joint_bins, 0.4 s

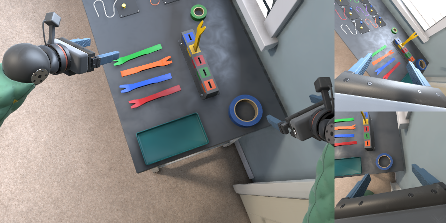R joints 16 -2 -19 107 11 -94 151, 751 9 262, 39 28 -88, 76 -63 13, 110. L joints -12 53 5 113 -123 47 14, 683 526 278, 71 -25 -66, -11 -96 25, 93. Torso joints 930. Camera 440 213 942, 24 12 -96, 43 -90 0

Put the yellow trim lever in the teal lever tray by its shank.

128 128 128 128 128 128 128 255 187 125 72 98 150 139 65 140 128
